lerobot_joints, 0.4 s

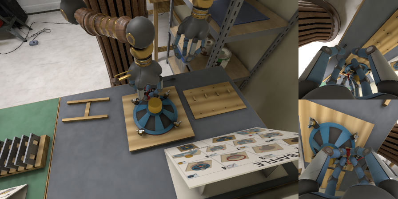R joints -29 0 5 104 0 -104 -118, 496 -57 108, -1 0 -100, -78 62 1, 24, tips 0 -22 179, 22 0 179, 0 22 179, -22 0 179. L joints 1 -19 -2 126 9 -104 -111, 399 190 148, 6 -16 -99, 40 91 -12, 35, tips 0 28 179, 27 0 179, 0 -27 179, -27 0 179. Torso joints 622. Base. Camera 860 -173 621, -53 18 -83, 39 92 -4
{"right_j1.pos": -28.7, "right_j2.pos": 0.2, "right_j3.pos": 5.0, "right_j4.pos": 103.7, "right_j5.pos": 0.3, "right_j6.pos": -104.0, "right_j7.pos": -117.7, "right_grip.pos": 12, "right_thumb_x.pos": 0.0, "right_thumb_y.pos": -21.7, "right_thumb_z.pos": 178.9, "right_index_x.pos": 21.5, "right_index_y.pos": -0.1, "right_index_z.pos": 179.1, "right_middle_x.pos": 0.0, "right_middle_y.pos": 21.9, "right_middle_z.pos": 178.9, "right_ring_x.pos": -21.5, "right_ring_y.pos": 0.1, "right_ring_z.pos": 178.9, "left_j1.pos": 1.0, "left_j2.pos": -18.9, "left_j3.pos": -1.8, "left_j4.pos": 126.4, "left_j5.pos": 8.7, "left_j6.pos": -103.8, "left_j7.pos": -110.6, "left_grip.pos": 18, "left_thumb_x.pos": 0.0, "left_thumb_y.pos": 27.6, "left_thumb_z.pos": 179.0, "left_index_x.pos": 27.3, "left_index_y.pos": 0.0, "left_index_z.pos": 178.5, "left_middle_x.pos": 0.2, "left_middle_y.pos": -27.2, "left_middle_z.pos": 178.7, "left_ring_x.pos": -27.3, "left_ring_y.pos": 0.2, "left_ring_z.pos": 178.9, "t1.pos": 622.2, "forward.pos": 0.0, "left.pos": 0.0, "turn_left.pos": 0.0}

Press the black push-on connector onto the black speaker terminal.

{"right_j1.pos": -27.8, "right_j2.pos": -3.6, "right_j3.pos": 5.4, "right_j4.pos": 112.4, "right_j5.pos": 1.0, "right_j6.pos": -107.5, "right_j7.pos": -112.4, "right_grip.pos": 18, "right_thumb_x.pos": 0.0, "right_thumb_y.pos": -27.6, "right_thumb_z.pos": 178.9, "right_index_x.pos": 27.7, "right_index_y.pos": -0.1, "right_index_z.pos": 179.0, "right_middle_x.pos": 0.0, "right_middle_y.pos": 28.0, "right_middle_z.pos": 179.0, "right_ring_x.pos": -27.5, "right_ring_y.pos": 0.1, "right_ring_z.pos": 178.9, "left_j1.pos": -6.3, "left_j2.pos": -19.4, "left_j3.pos": -6.0, "left_j4.pos": 125.2, "left_j5.pos": -5.5, "left_j6.pos": -100.8, "left_j7.pos": -111.7, "left_grip.pos": 18, "left_thumb_x.pos": 0.0, "left_thumb_y.pos": 27.1, "left_thumb_z.pos": 178.9, "left_index_x.pos": 28.0, "left_index_y.pos": -0.5, "left_index_z.pos": 179.0, "left_middle_x.pos": 0.3, "left_middle_y.pos": -27.4, "left_middle_z.pos": 178.7, "left_ring_x.pos": -27.0, "left_ring_y.pos": 0.2, "left_ring_z.pos": 178.8, "t1.pos": 622.1, "forward.pos": 0.0, "left.pos": 0.0, "turn_left.pos": 0.0}
